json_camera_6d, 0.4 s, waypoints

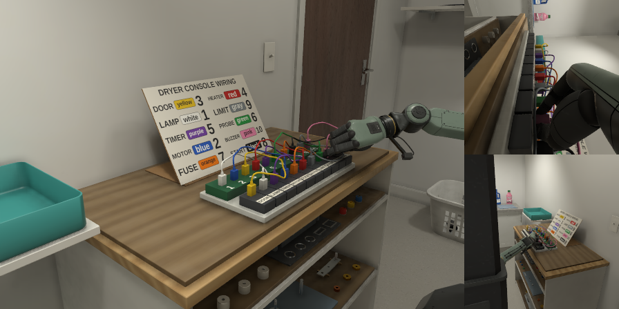R 283 -2 1107, -76 41 51, -59 -8 -81, 0, tips 12 44 146, 21 72 150, 9 54 75, -14 52 67. Base. Camera 1267, 0 -95 -32
{"arm": {"position": [0.283, -0.002, 1.107], "rotation": [0.290, 0.910, -0.297, -0.587, -0.076, -0.806], "gripper": 0.000, "thumb": [0.012, 0.044, 0.146], "index": [0.021, 0.072, 0.150], "middle": [0.009, 0.054, 0.075], "ring": [-0.014, 0.052, 0.067]}, "base": [0.000, 0.000, 0.000]}

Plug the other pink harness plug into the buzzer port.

{"arm": {"position": [0.282, -0.004, 1.105], "rotation": [0.303, 0.905, -0.298, -0.589, -0.068, -0.805], "gripper": 0.001, "thumb": [0.012, 0.043, 0.147], "index": [0.021, 0.073, 0.150], "middle": [0.009, 0.054, 0.075], "ring": [-0.014, 0.052, 0.067]}, "base": [0.000, 0.000, 0.000]}
